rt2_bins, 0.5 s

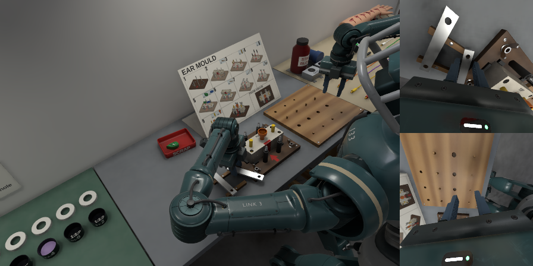R 338 -224 136, 0 0 -100, -96 -30 0, 38. L 381 211 16, -1 -18 -98, 40 -90 16, 30. Base. Camera -76 621 751, 63 -39 -67, -60 -79 -10

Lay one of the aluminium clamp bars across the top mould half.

0 128 128 128 128 128 128 167 128 127 125 127 127 128 255 128 128 128
